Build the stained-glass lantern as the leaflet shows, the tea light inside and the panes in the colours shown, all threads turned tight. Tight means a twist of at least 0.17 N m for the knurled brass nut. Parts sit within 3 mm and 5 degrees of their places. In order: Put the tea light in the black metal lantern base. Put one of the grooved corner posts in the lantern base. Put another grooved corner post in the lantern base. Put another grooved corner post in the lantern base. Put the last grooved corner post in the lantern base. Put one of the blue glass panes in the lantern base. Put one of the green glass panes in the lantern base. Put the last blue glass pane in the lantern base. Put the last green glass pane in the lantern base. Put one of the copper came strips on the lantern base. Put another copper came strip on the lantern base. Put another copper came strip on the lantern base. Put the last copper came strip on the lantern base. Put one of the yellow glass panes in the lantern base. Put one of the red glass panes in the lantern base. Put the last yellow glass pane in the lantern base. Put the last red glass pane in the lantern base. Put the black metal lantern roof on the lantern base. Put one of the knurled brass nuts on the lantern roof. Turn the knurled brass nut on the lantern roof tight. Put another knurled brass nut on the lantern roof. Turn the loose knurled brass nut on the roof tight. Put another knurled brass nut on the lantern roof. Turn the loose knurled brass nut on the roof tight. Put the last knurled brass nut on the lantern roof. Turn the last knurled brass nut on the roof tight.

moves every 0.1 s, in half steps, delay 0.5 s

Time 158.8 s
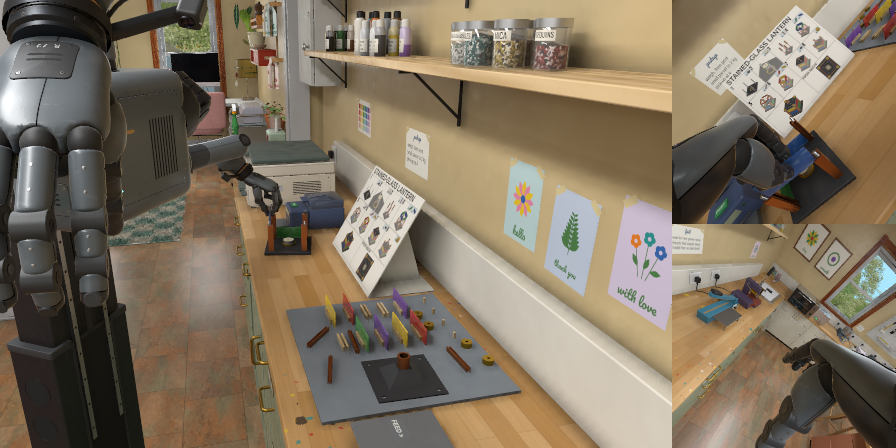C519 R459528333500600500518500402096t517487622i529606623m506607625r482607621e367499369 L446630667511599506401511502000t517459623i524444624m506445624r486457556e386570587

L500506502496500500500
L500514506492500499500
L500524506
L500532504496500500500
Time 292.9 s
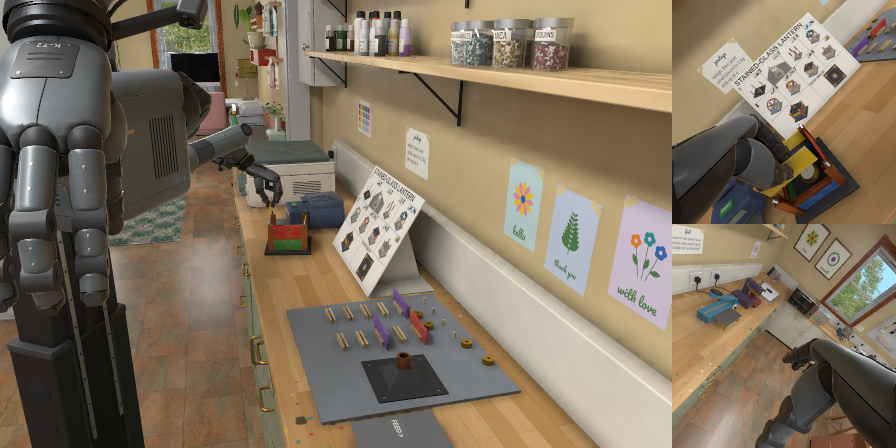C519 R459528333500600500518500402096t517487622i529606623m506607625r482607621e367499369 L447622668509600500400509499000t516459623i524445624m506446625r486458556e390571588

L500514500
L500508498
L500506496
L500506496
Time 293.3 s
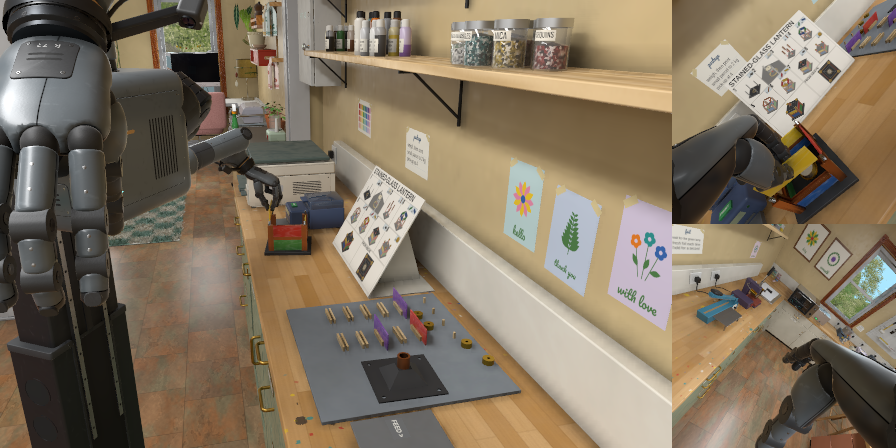C519 R459528333500600500518500402096t517487622i529606623m506607625r482607621e367499369 L446626668509599505400509504000t516459623i524445624m506446625r486458556e390573587

L500506498498500500500
L500506500496500500500
L500506500
L500506500
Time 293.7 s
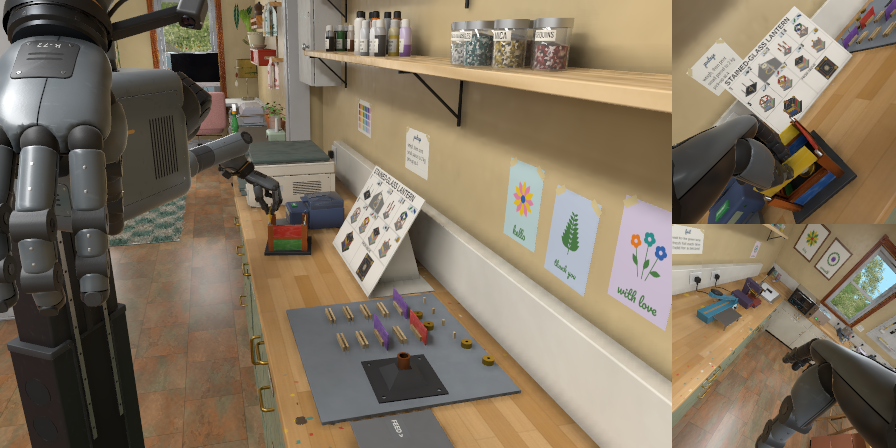C519 R459528333500600500518500402096t517487622i529606623m506607625r482607621e367499369 L446629668509599506400509504000t516459623i524445624m506446625r486458556e390573587

hold
hold
hold
L500504502496500500500
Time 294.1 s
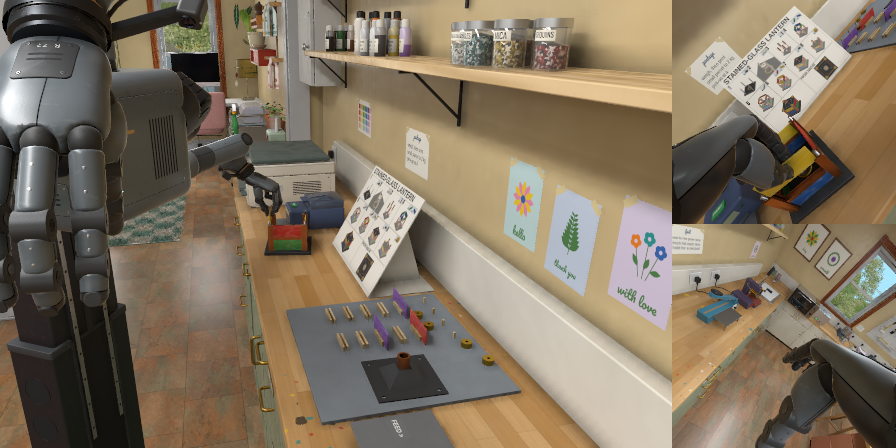C519 R459528333500600500518500402096t517487622i529606623m506607625r482607621e367499369 L446630668509599504400509504000t516459623i524445625m506446625r486458556e391573587

L500510504492500499500
L500518504t504478491i499512495m500512494
L500522504496500500500
L500526502
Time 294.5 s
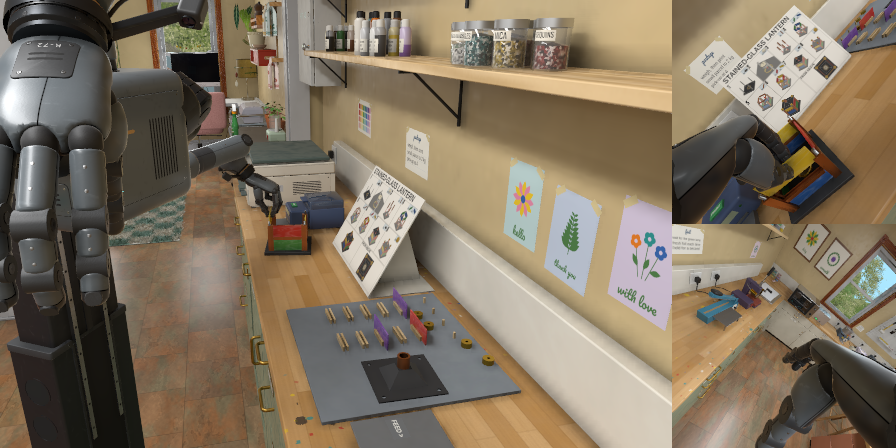C519 R459528333500600500518500402096t517487622i529606623m506607625r482607621e367499369 L446630668509599505400509504000t516459623i524445625m506446625r486458556e391574587

L500524502
L500520500
L500514500
hold
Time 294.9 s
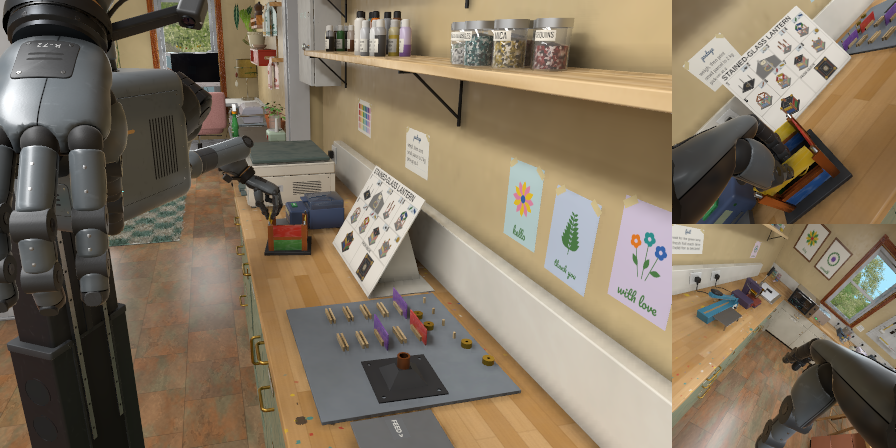C519 R459528333500600500518500402096t517487622i529606623m506607625r482607621e367499369 L446635668510600500401510504000t517459624i524445624m506446625r486458556e394573590

L500502502
hold
hold
hold
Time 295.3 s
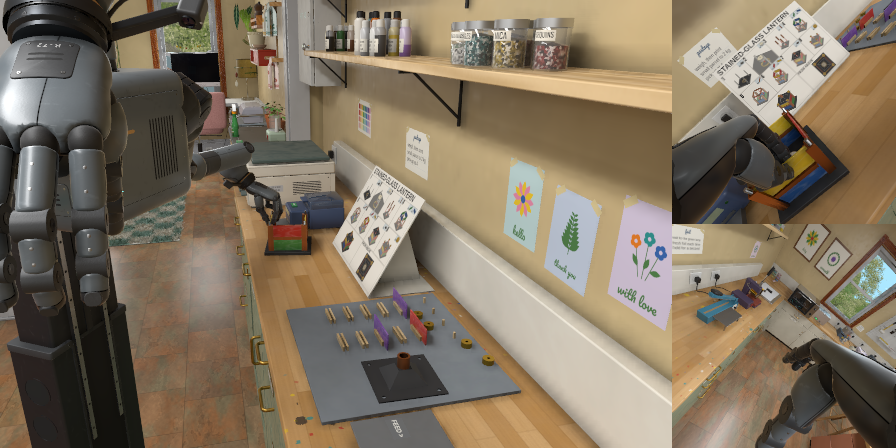C519 R459528333500600500518500402096t517487622i529606623m506607625r482607621e367499369 L446638668509600500401509504000t517459624i524445624m506446625r486458556e396573590

Lt502485495i499508497m500508496
Lt500496499i500502499m500502499
Lt500501500i500499500m500499500
Lt500501500i500498500m500498500
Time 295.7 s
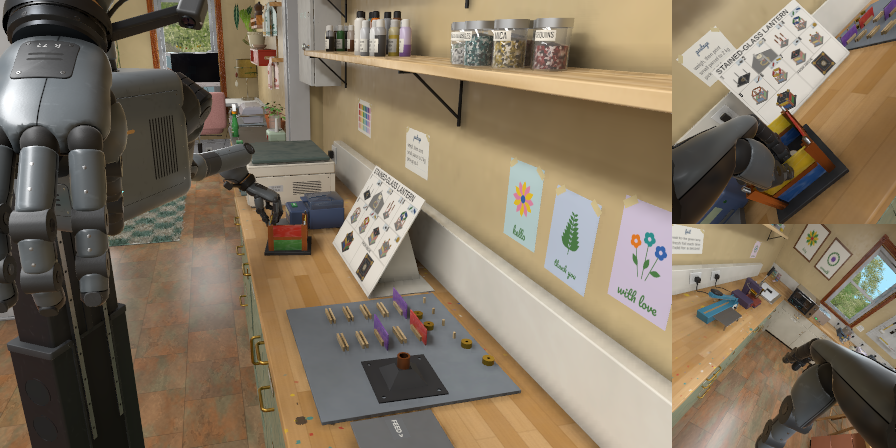C519 R459528333500600500518500402096t517487622i529606623m506607625r482607621e367499369 L446639669509600500401509504000t517460624i524445624m506446625r486458556e397573590

Lt500502500i500498500m500498500
Lt500502500i500498500m500498500
Lt500507500i501494500m500494500r500501503
Lt500508500i501494500m500493500r500501505
Lr500500506
Lr500501506
Lr500501505
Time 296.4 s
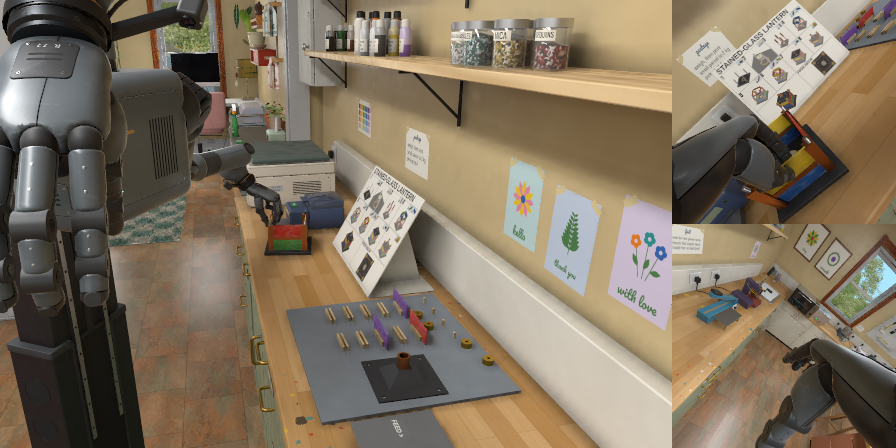C519 R459528333500600500518500402096t517487622i529606623m506607625r482607621e367499369 L446639669509600500401509504003t517463624i524442625m506443625r486458556e397573590

Lr500501504
hold
hold
L500488498
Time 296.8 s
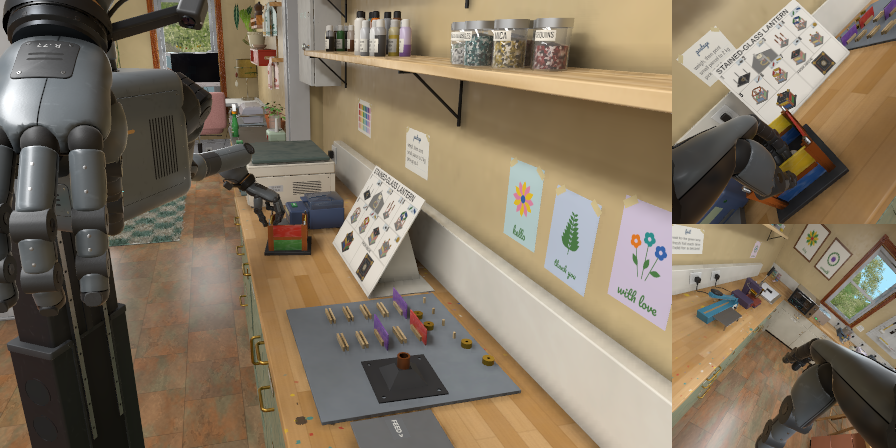C519 R459528333500600500518500402096t517487622i529606623m506607625r482607621e367499369 L446639669509600500401509504017t516470624i525436625m506437625r487459564e397573590

L500472498
L502448498
L508428493i500499500m500499499
L530424470498498500500
L552430445498496500500
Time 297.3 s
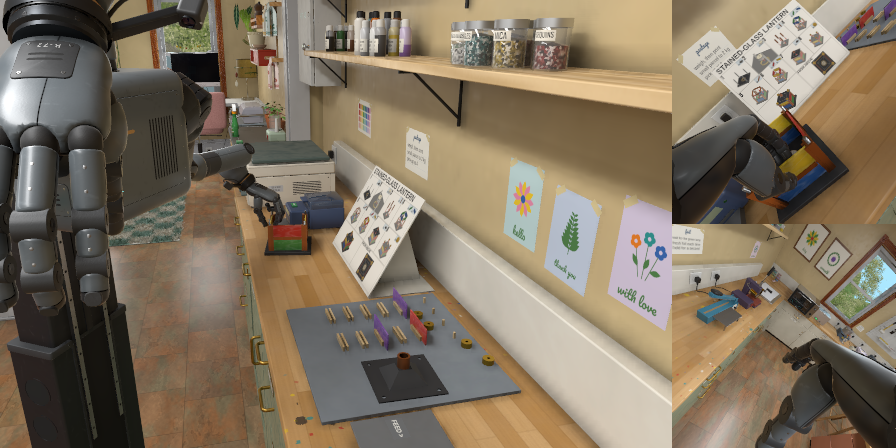C519 R459528333500600500518500402096t517487622i529606623m506607625r482607621e367499369 L446639669509600500401509504018t516470624i525436625m506437625r487460566e396573590

L571440426498494500500
L580450415500494500500
L582462409500496500500
L580468407498496500500
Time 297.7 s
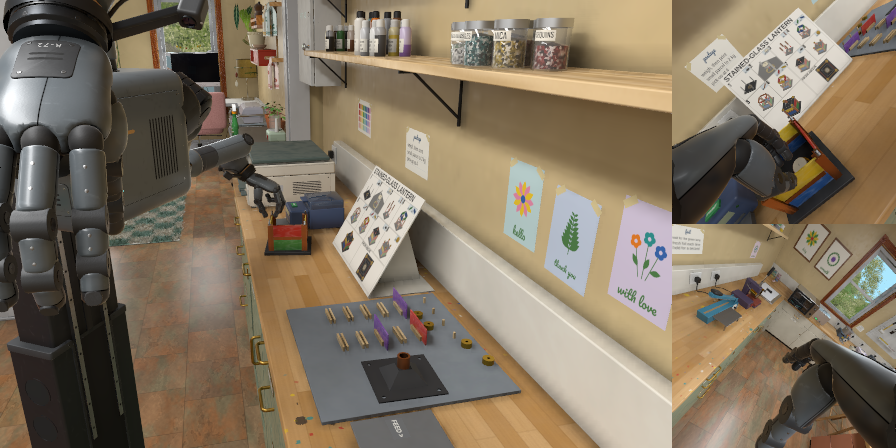C519 R459528333500600500518500402096t517487622i529606623m506607625r482607621e367499369 L448626667509600500400509503018t516470624i525436625m506436625r487460567e390572588

L578474405498496500500
L578480403498496500500
L579484399498496500500
L579488399500496498500
